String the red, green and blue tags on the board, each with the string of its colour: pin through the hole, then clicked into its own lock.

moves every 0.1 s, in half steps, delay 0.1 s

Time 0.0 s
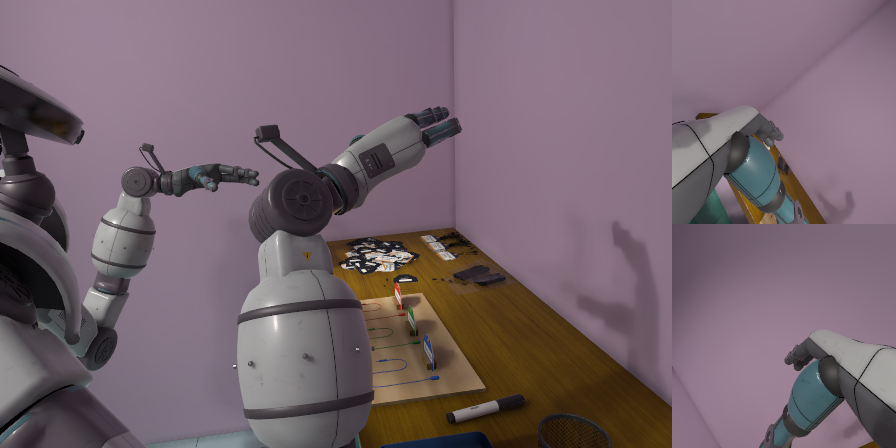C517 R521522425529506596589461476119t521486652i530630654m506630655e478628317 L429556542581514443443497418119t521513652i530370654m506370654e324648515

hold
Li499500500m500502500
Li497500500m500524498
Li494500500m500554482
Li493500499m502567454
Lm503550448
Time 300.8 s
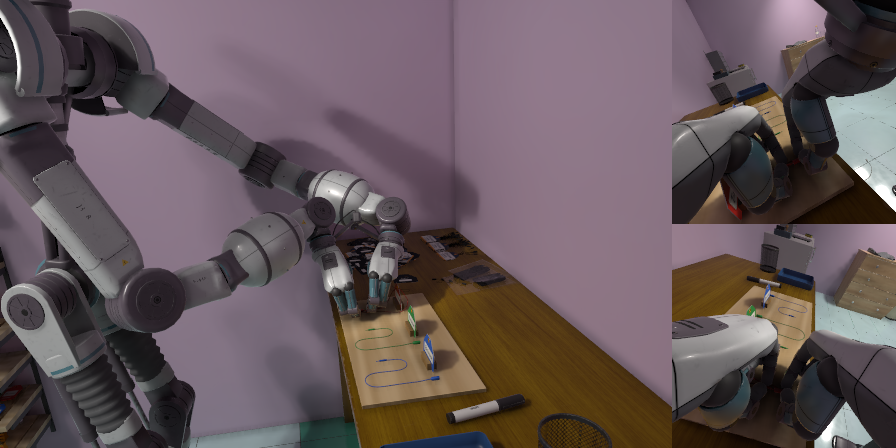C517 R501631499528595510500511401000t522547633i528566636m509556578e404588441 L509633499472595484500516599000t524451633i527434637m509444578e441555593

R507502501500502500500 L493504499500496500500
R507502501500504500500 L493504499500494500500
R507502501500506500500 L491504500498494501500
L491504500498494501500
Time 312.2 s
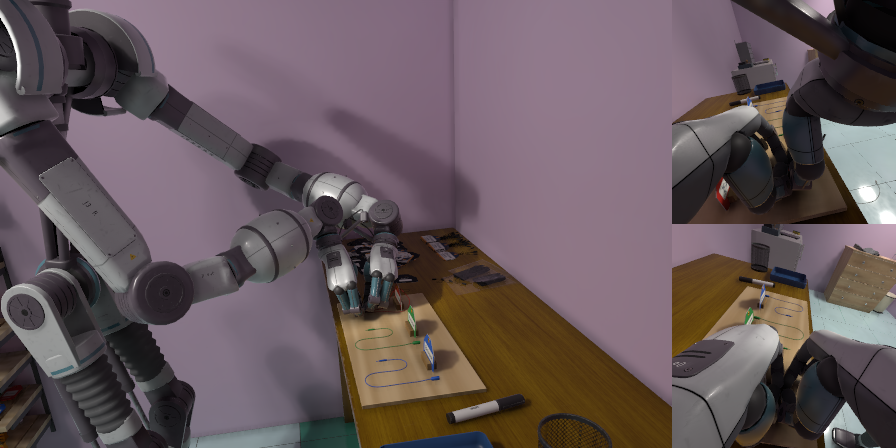C517 R504631499529595507492510401000t521547633i527567637m509556579e407587445 L507633498465591476478517596000t524450632i530436635m509446586e436556597

Rt504510495 Lt501491496
Rt503509495i502492496 Li500510494m500500499
Ri501493496 L496504500t502493496i500509495
R504504498t502508495i501494497 L498502501t501499499i499502498m500500503
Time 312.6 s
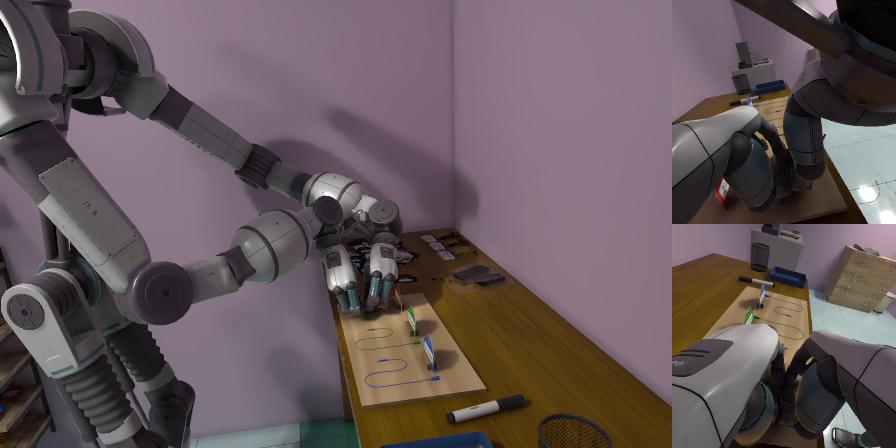C517 R503631499529595507492510401000t522547633i528566637m509556579e407587445 L507633498465591476478517596000t524449632i531436635m509446585e436556597

R502504499 L498502501t501507501i498493500m500500507
L500502500t500509501i498489501m500500507
R500504500 L503502501i499489501m500500505
R497504499t502508496 L506500499i498492501
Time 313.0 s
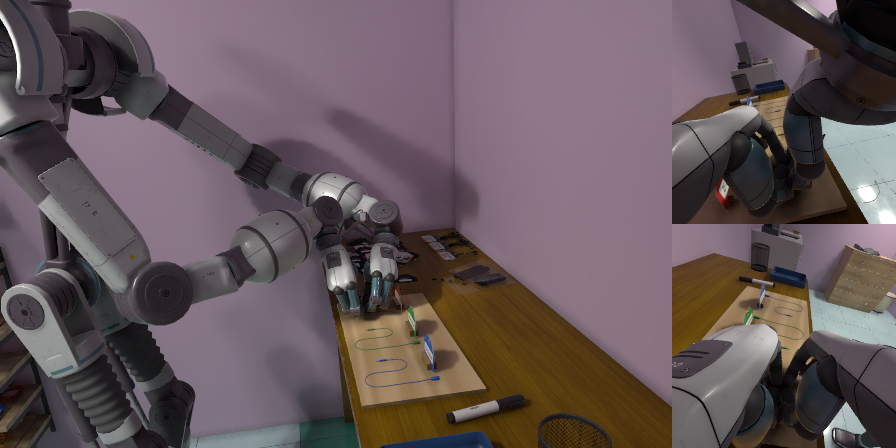C517 R503631499529595508492510401000t522547633i528566636m509556579e407587444 L507633498465591477478517596000t525454632i529431634m509446591e437556597

L507500501
L507500501i499500500
hold
Lt500501501
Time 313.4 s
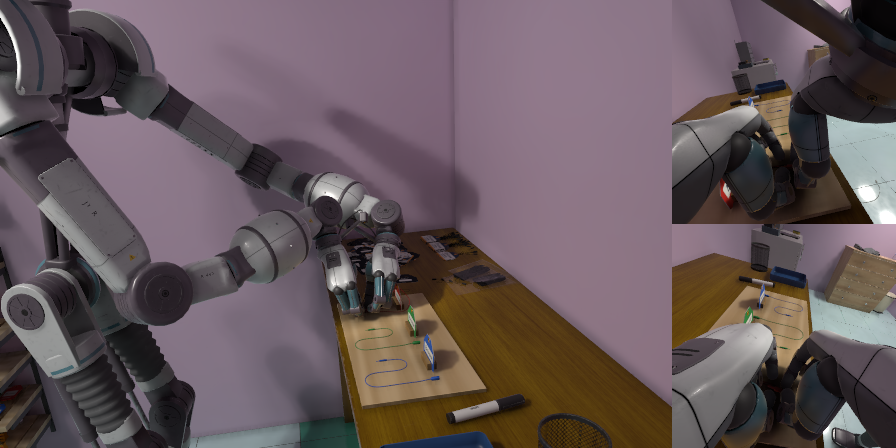C517 R503631499529595508492510401000t522547633i528566636m509556579e406587444 L509633498465591477478517596004t524459633i527424635m509446593e437556596

hold
hold
R497502499 L502502499501500497500
R497500499 L503502501499498494500
R497496499 L503502501500498491500
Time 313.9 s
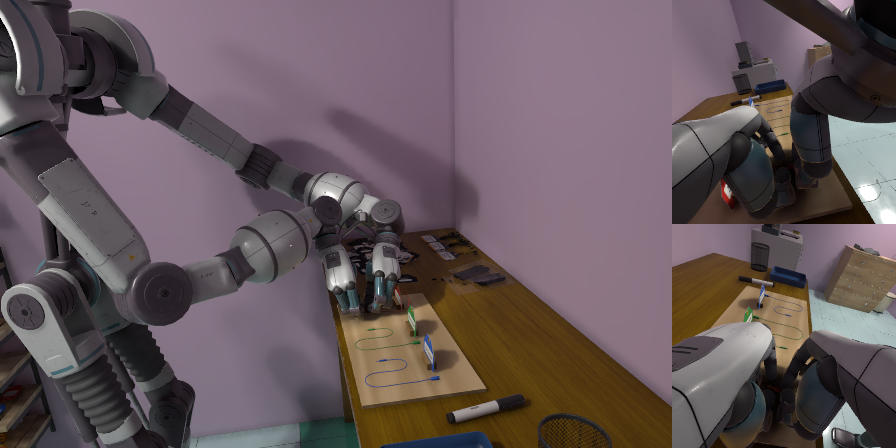C517 R503631499529595508492510401000t522547633i528566636m509556579e406587444 L509633498466591477479517596004t525459633i527424635m509446593e437556596

R498494501t502506497i500496498 L503502501500498491500
R498492501t502504498i500497498m500499501e505498497 L503500501501498493500
R498494501m500499503e504498495 L503502501499498494500t499500500
Rm500499504
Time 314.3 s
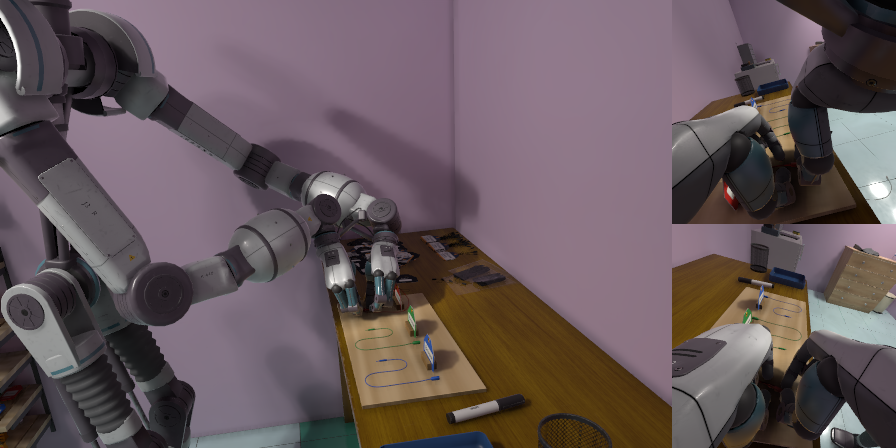C517 R503629499529595508492510401000t522547633i527567637m509556579e407587444 L510633498472593476478518596004t524459633i527424635m509446593e436556598

hold
hold
hold
L499502498502508499500
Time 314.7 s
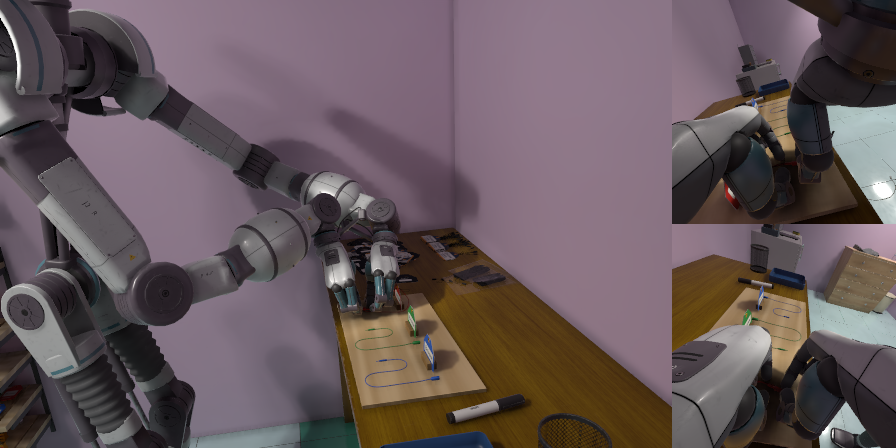C517 R502629499529595508492510401000t523547633i527567636m509555583e407587444 L510633498473593476478519596003t524459633i527424635m509446593e435556599

L495502496501514497500
L496502493501516497500
L497504495501516497500t500501500
L498502496499510498500
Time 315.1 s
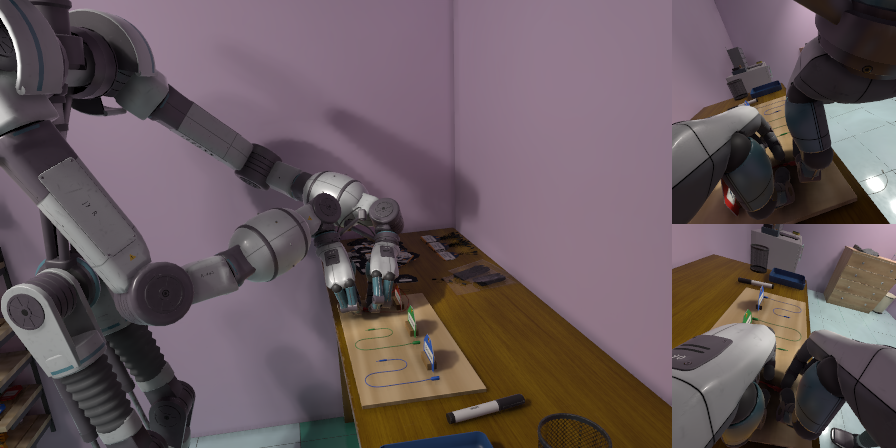C517 R502629499529595508492510401000t523547633i527567636m509555583e407587444 L510633498473594479487518598003t524459633i527424635m509446593e437556597

L499502498
Lt500501501
hold
Lt500499501i500501500
Lt500496500i500505500
hold
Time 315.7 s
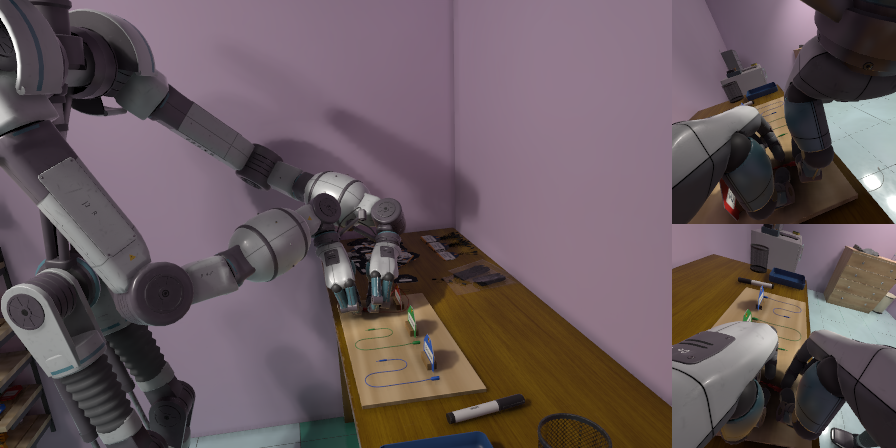C517 R502629499529595508492510401000t523547633i527567636m509555583e407587444 L509633497473594479490519598003t524459633i527425635m509446593e438556595

Lt500496500i500505500
Lt500497500i501505500
Lt500497500i501505500
Lt500497500i501505500
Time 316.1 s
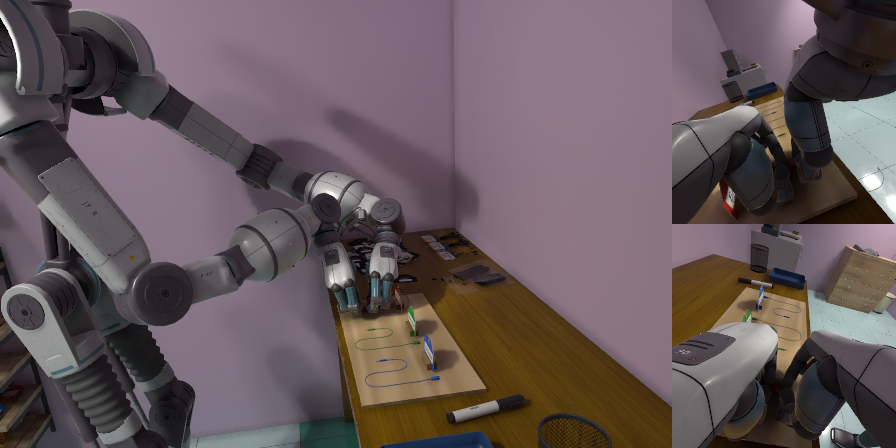C517 R502629499529595508492510401000t523547633i527567636m509555583e407587444 L509633497473594480490518598000t524454633i527431635m509446593e438556595

Lt500496500i500503500
hold
Lt500499500
Lt500498498i500503498m500500499
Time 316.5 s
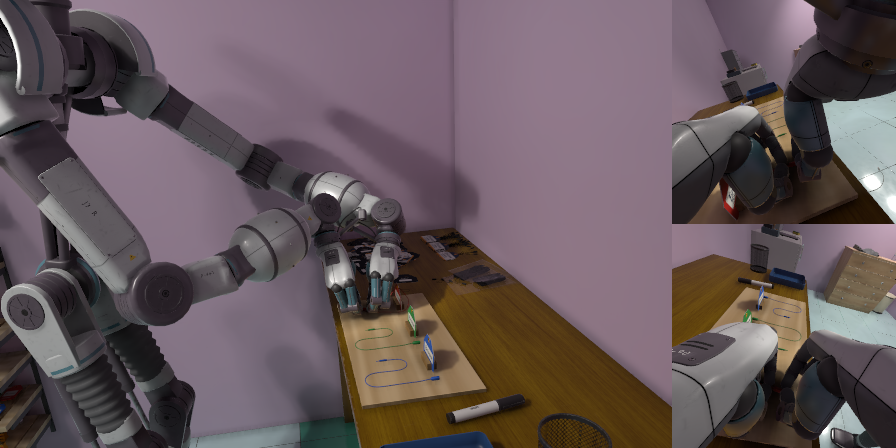C517 R503629499529595508492510401000t523548633i527567637m509555583e407587444 L509633497473594479490519598000t524452633i528434636m509446593e438556595

Lt501495497i501506497m500500496
Lt501493496i502508495
Lt501492496m500500496
Lt501493497i501507497m500500496
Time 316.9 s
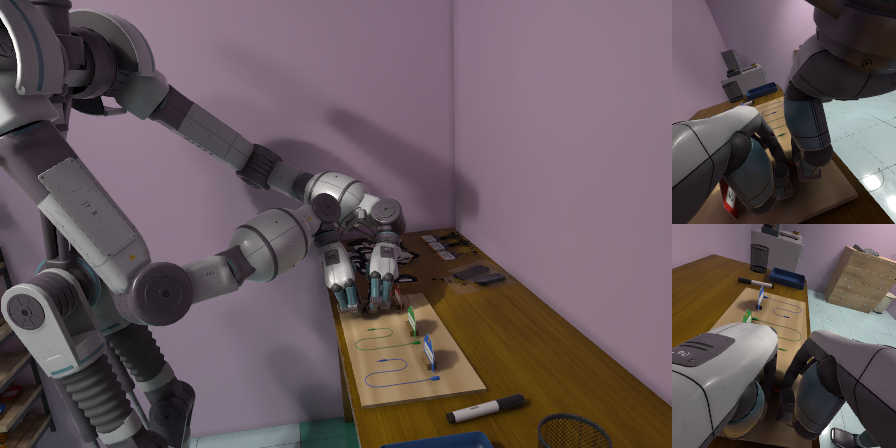C517 R502629499529595508492510401000t523548633i527567637m509555583e407587444 L509633497473594479490519598000t524452633i528435635m509446589e438556595

Lt500496498i500504498m500500496
Lm500500496
Lm500500496
Lm500500496
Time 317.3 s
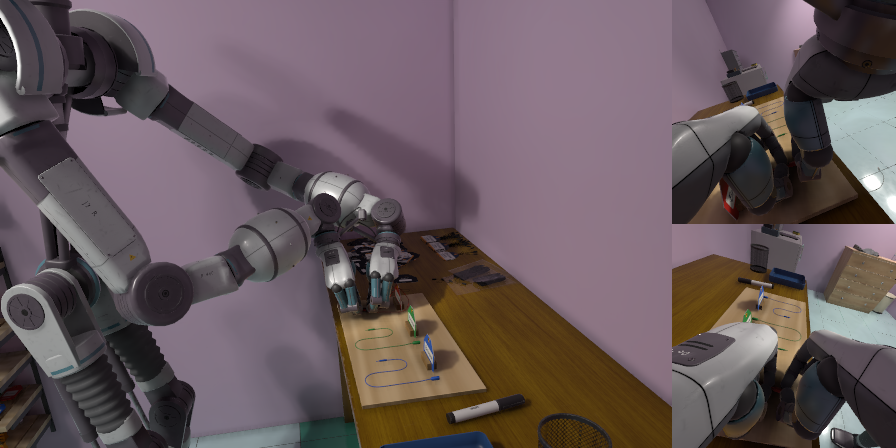C517 R502629499529595508492510401000t523548633i527567637m509555583e407587444 L509633497473594479490519598000t524452633i528436635m509446584e438556595

Lm500500497
R500502500 L500502500500498500500m500499497
R500504500 L501502502501496502500
R498506501 L499502503501494502500
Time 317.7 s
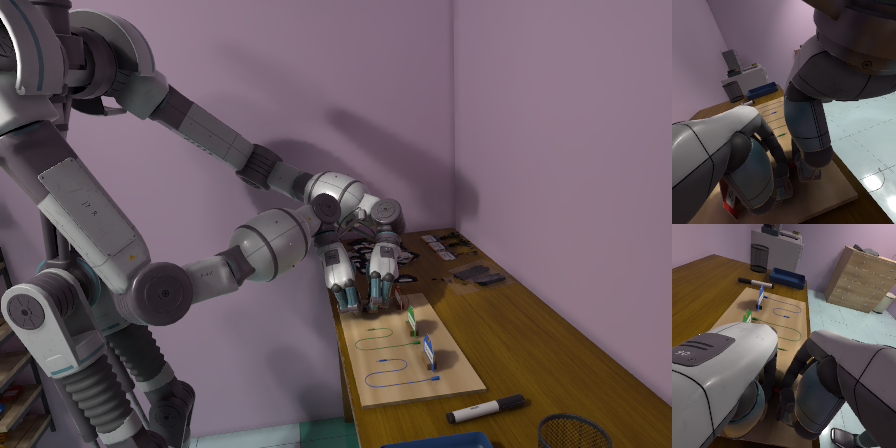C517 R502629499529595508492510401000t523548633i527567637m509555583e407587444 L509633497473594479489519598000t524452633i528436635m509445580e438556595

R500508500 L499502503501492502500
Rt500502500i501496498m500500501 L499502503501492502500i501504498
R500504500 L499502503t501495497i501505497
L499502503500498500500t501494497i501506497
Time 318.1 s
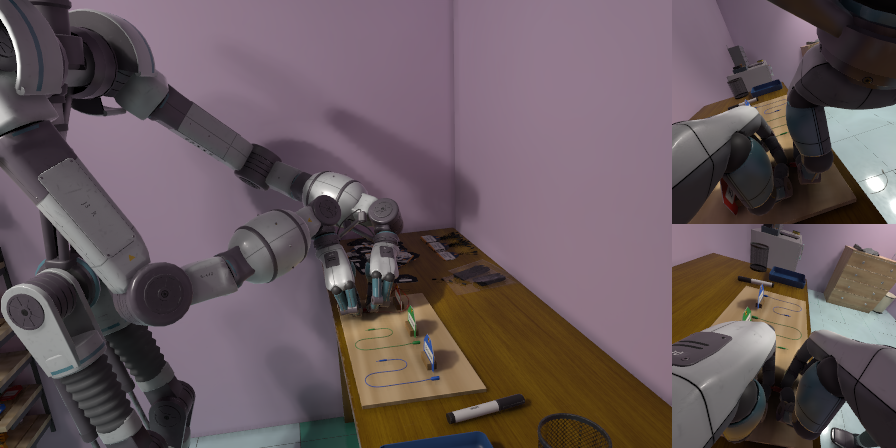C517 R502630499529595508492510401000t523548633i527567637m509555583e406587444 L509633498473594479484517597000t524452633i528436635m509445579e437556597

L498502501500498500500t501493497
Ri501495497 Lt501492496i501507496
Rt501503499 Lt502491496i502508496m500499499
Rt501504498i501494496m500500498 Lt502489495i502510494
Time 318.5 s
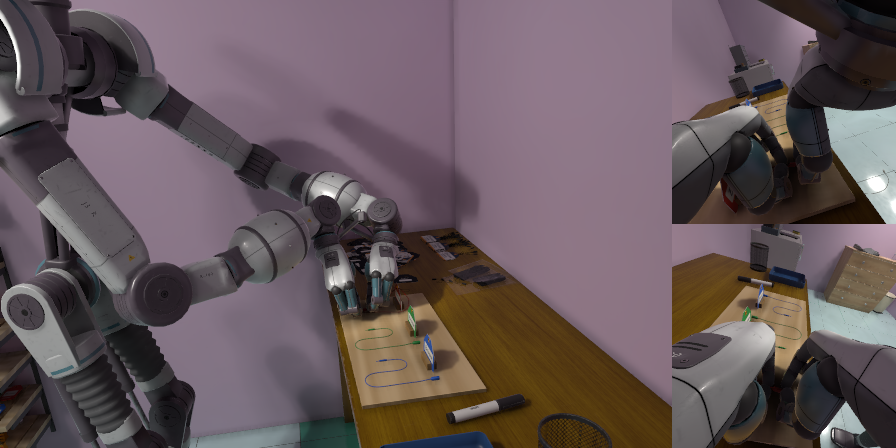C517 R502630499529595508492510401000t523548633i528567637m509555583e406587444 L509633498473594479483517597000t524452633i528435635m509445579e436556597

R503502501t501505498i501493496m500501497 Lt503483490i504516489m500500501
Rm500500497 Lt504478487i504520486
Rm500501497 L497502499t504478486i505521485m500501500
Lm500500499
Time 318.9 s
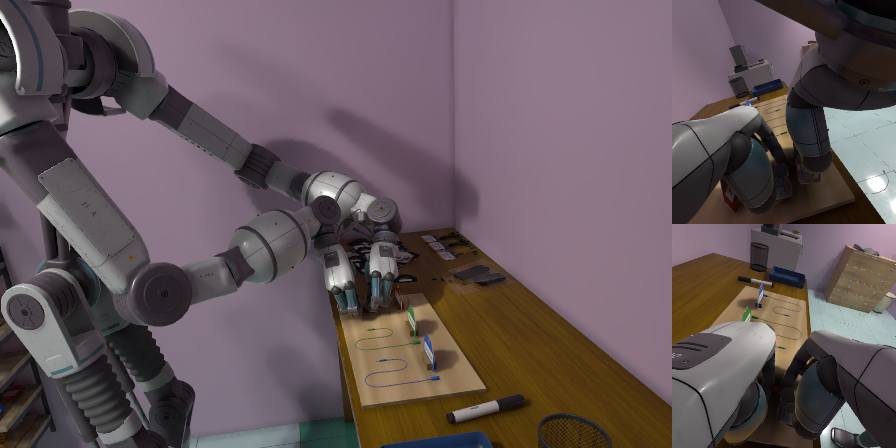C517 R502630499529595508492510401000t523548633i527567637m509555581e406587444 L509633498473594479483517597000t524451633i528435636m509444580e436556597

hold
L496502497
hold
hold
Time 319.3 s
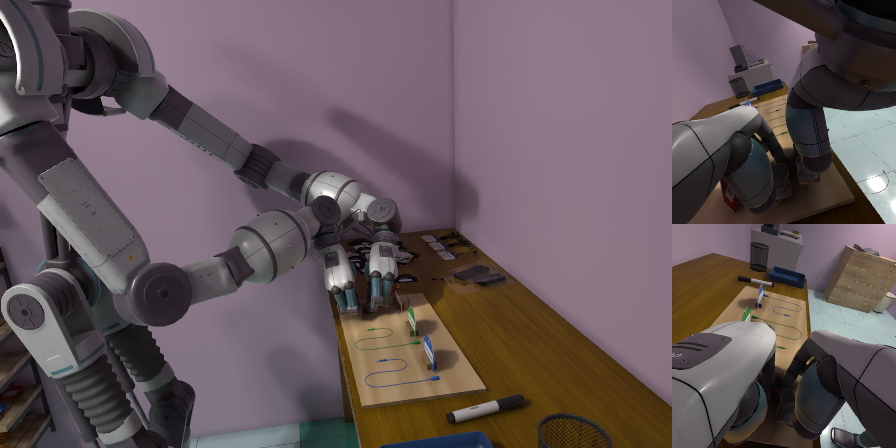C517 R502630499529595508492510401000t523548633i527567637m509556579e406587444 L509633498473594479483517597000t524451634i528435636m509444579e436556597

Rt502510495i503487492m500499501 L495502498
R504502500t503518491i504481487m500499502
Rt504521488i505478484m500500501 L493502499
R507502501i505477484 L492502498
Ri505477483m500500499 L492504498
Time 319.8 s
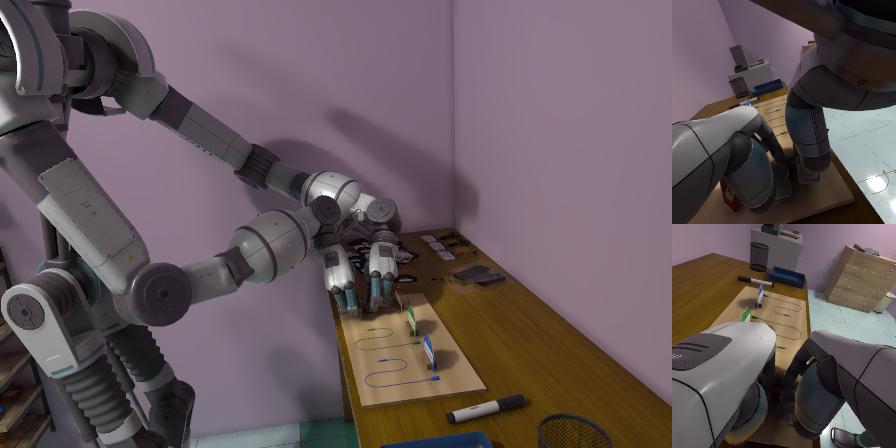C517 R502630499529595508492510401000t522549632i527567637m509555580e406587444 L509633498473594479483517597000t524451633i528435636m509444579e436556598

R508502502t505517491i505478484m500500499 L494504497
hold
hold
R507502501m500500499 L492504498
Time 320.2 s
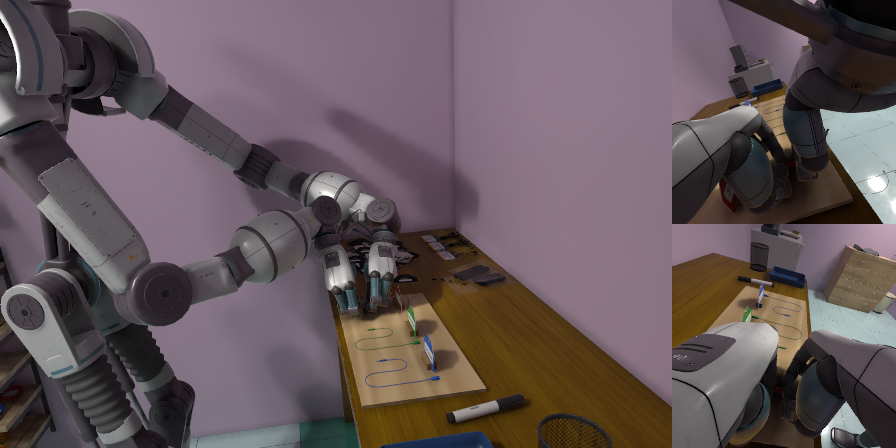C517 R502631499529595507492510401000t522553630i527566637m509556579e406587444 L509633498473594479483517597000t523451633i528436636m509444579e436556598

hold
R510504502 L491504496
hold
R510504502 L489504497e498496505
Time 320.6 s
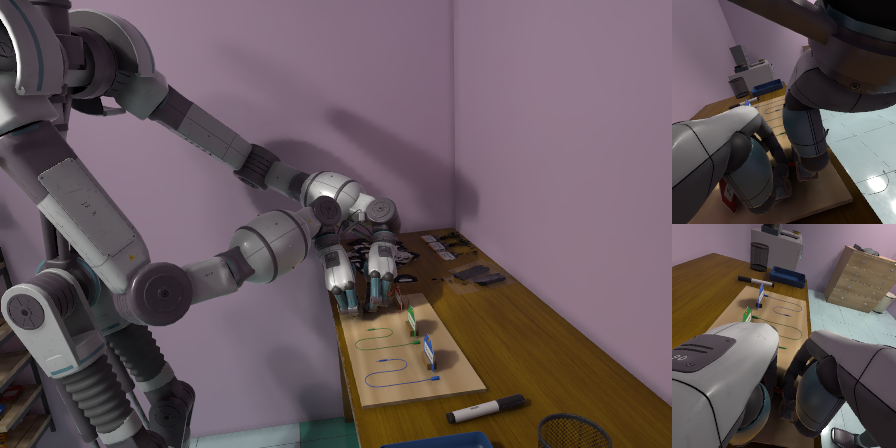C517 R503631499529595508492510401000t522553630i527566637m509556579e407587444 L509633498473594479483517597000t523451633i528436636m509444579e436556598

R510506502 L489504497
hold
hold
hold
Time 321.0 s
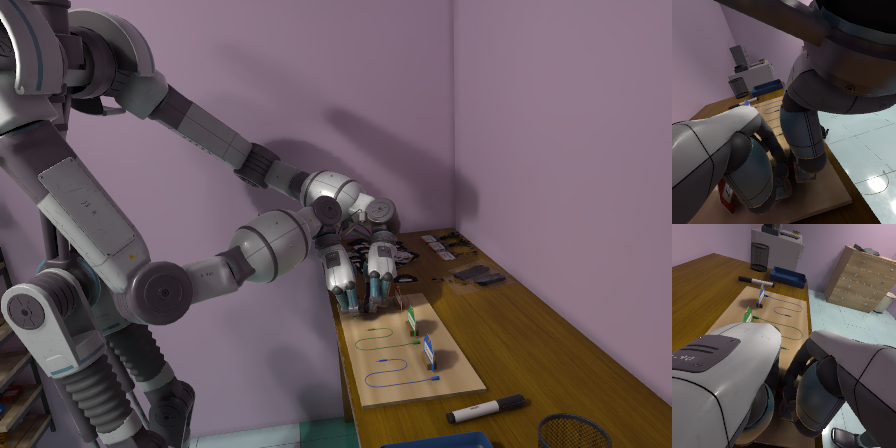C517 R503631499529595508492510401000t521553630i527566637m509556578e407587444 L508633498473594478483517597000t523451633i528436636m509444579e436556598

R510506502 L490504498
hold
L489504497
R510506502
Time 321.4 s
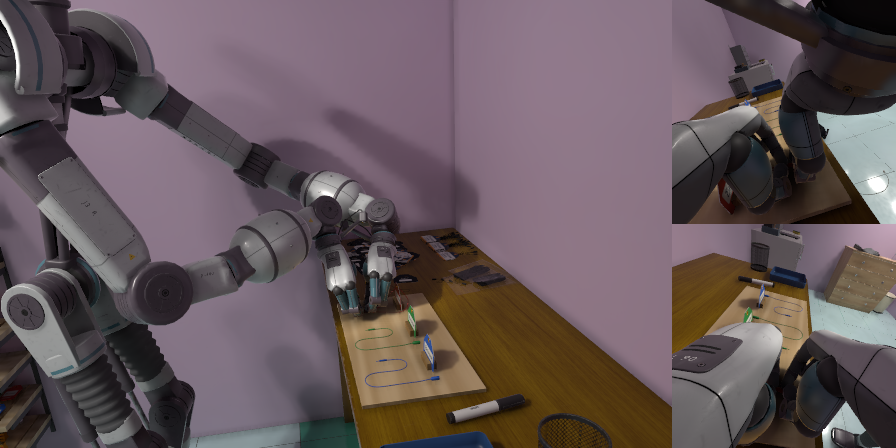C517 R503631499529595508492510401000t521553630i527566637m509556578e407587444 L508633498473594478483517597000t523451633i528435636m509444579e436556598

hold
hold
R510506502
hold
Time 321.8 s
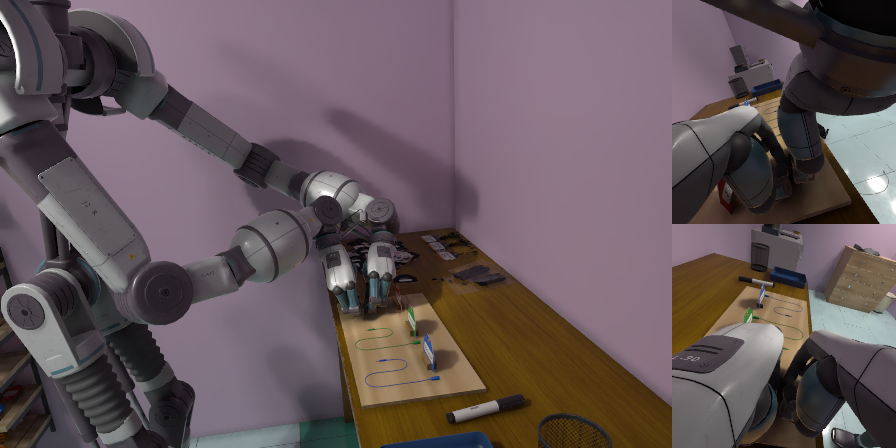C517 R503630499529595508492510401000t521553630i527566637m509556578e407587444 L508633498473594478483517597000t523451633i528436636m509444579e436556598

hold
R508506502
hold
hold
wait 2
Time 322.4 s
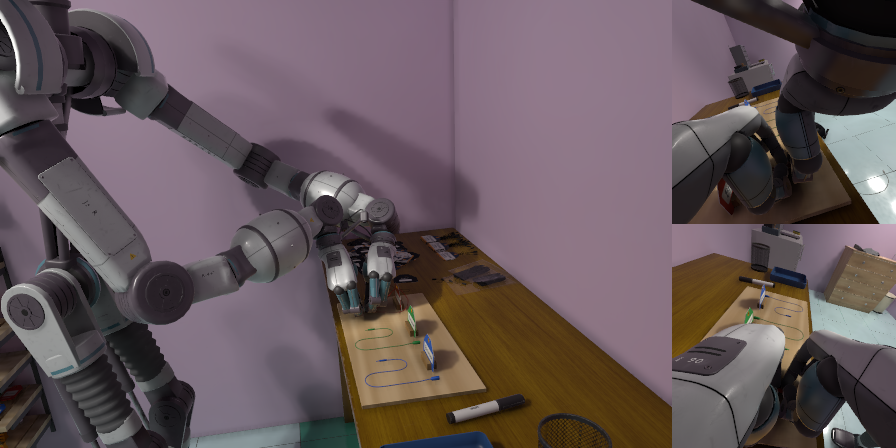C517 R504630499529596508492510401000t521553630i527566637m509556578e407586444 L508633498473594478483517597000t523451633i528436636m509444579e436556598

hold
hold
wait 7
R502506504 L495504498
R499504503 L497502499
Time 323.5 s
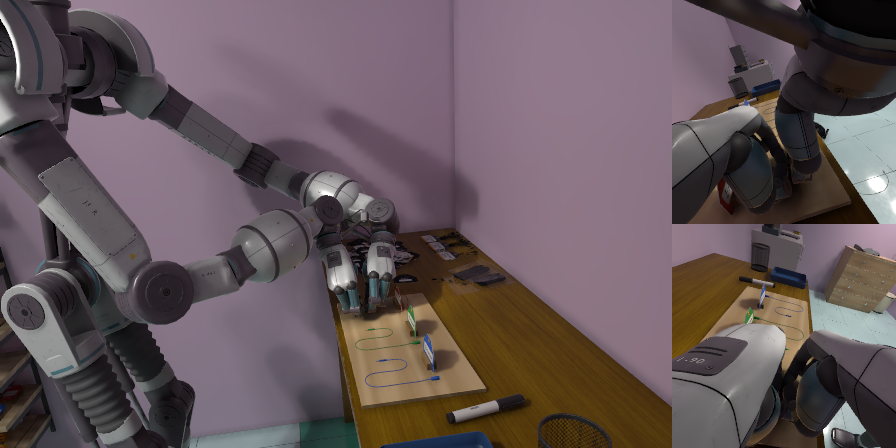C517 R504630499529596508492510401000t521553630i527566637m509556578e407586444 L508633498473594478483517597000t523451633i528436636m509444579e436556599

L499502498
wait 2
R499504503
Rt505513493i504481486
Rt504510496i503484490
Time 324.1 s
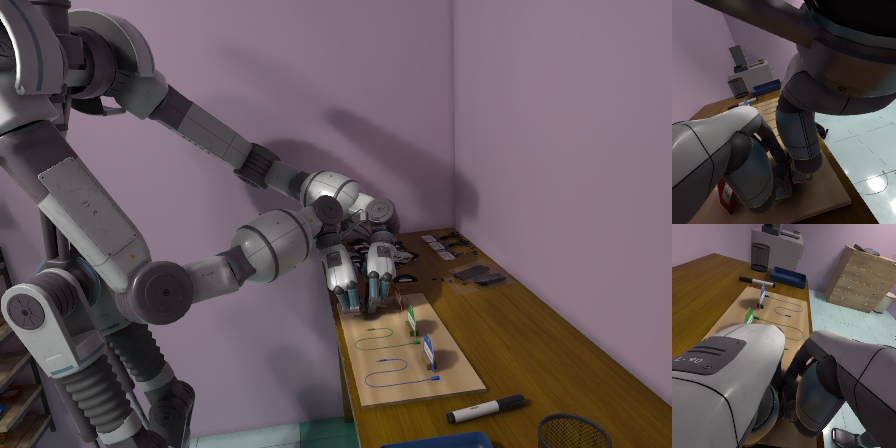C517 R504630499529595508492510401000t522553630i528566637m509556578e407587444 L508633498473594479483517597000t523451634i528436636m509444579e436556598

Rt504507497i503487491
Rt504505498i502489492
R499506503t503504499i502490493
Rt503503499i502491494
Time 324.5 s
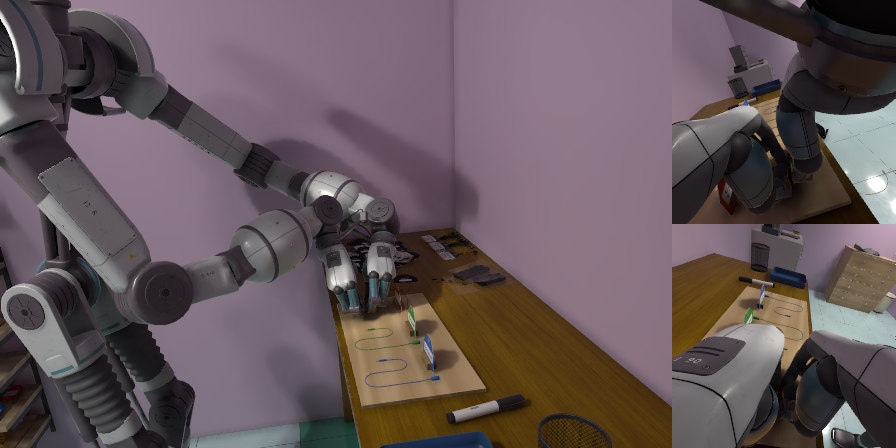C517 R503630499529595508492510401000t522553630i527566637m509556578e407587444 L508633498473594479483517597000t523451634i528436636m509444579e436556598

Rt502503500 Lt503484490i503514490m500501503
R499504503i501492495 L502502499t502497497i501500497m500500507
Rt502502500 Lt501507500i499490500m500503510
R499506503t502501501i501494497 L503502501t501509500i498488500m499501510
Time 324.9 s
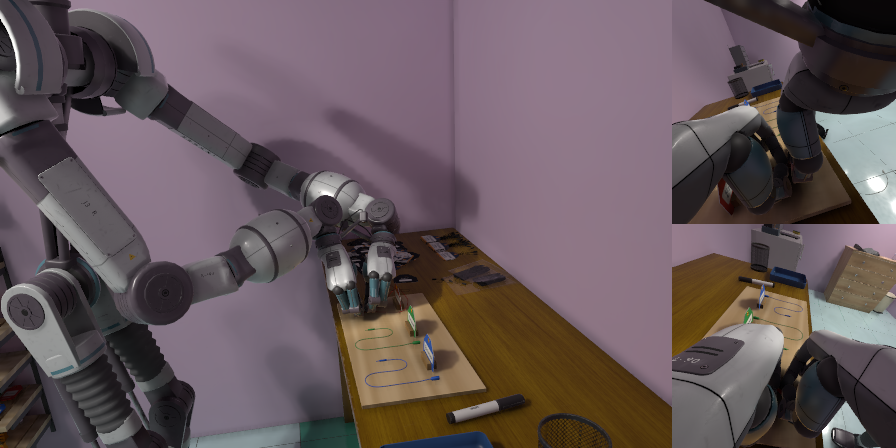C517 R503630499529595508492510401000t522552630i528566636m509556578e407587444 L508633498473594479484517597000t523451633i528435635m509445582e436556598

Rt502500501i501495497m500500502 L505500502t501510501i498489501m499500507
Rm500499504 L506500503t500507501i499496501m500499504
Rm500499504 L505502502t500505501m500499502
Rm500499503 L505502502t499503501i500501500
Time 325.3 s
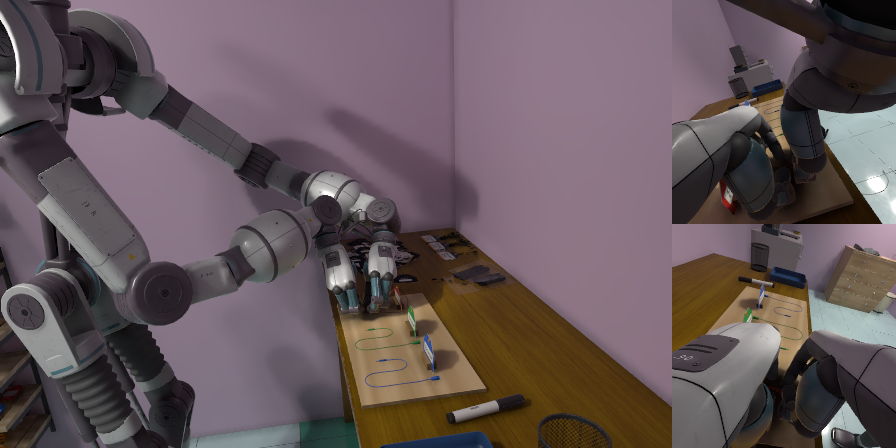C517 R503630499529595508492510401000t523551630i528566636m509555580e407587444 L509633498473594479483517597005t525460633i526424635m508446592e436556598

Rm500500502
hold
Lt498501501
Lt498500501
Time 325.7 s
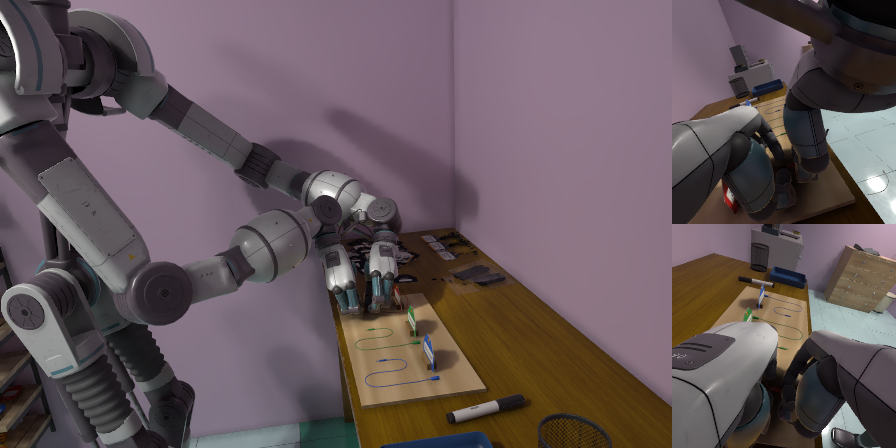C517 R503630499529595508492510401000t523551630i528566636m509555583e407587444 L509633498473594479483517597006t525461633i526424635m508446593e436556598

hold
Rt502497502i501499498m500500502 Lt498499501
Rt501492503i499506499m500501504
Rt501488503i498511499m500500508
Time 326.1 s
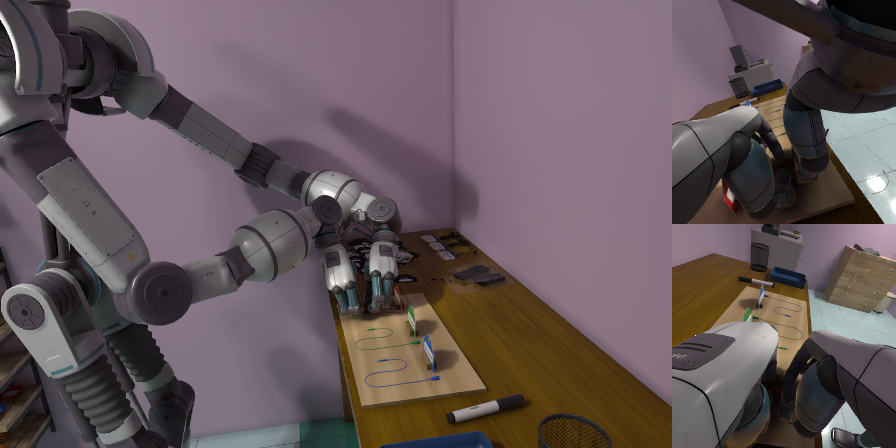C517 R503630499529595508492510401000t523551630i528566636m509555584e407587444 L509633498473594479483517597005t524461633i526424635m508446593e436555598

Rt501488503 Lt499500500
Rm500500503
Rt500494501i500502500m500500502 Lt499500500
Rt500496501i500501500
